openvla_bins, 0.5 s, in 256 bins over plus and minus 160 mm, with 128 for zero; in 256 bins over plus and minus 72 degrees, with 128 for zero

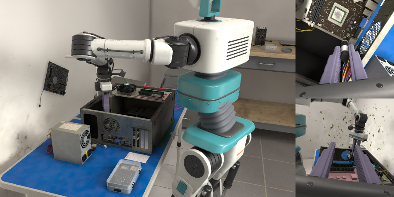R 117 -243 1631, -49 32 -81, -87 -19 45, 42. L -199 70 1384, -1 93 38, 28 36 -89, 17. Base. Camera 739, 1 -93 -38

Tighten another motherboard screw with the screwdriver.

128 128 128 128 128 128 84 127 129 127 127 223 166 0 128 128 128
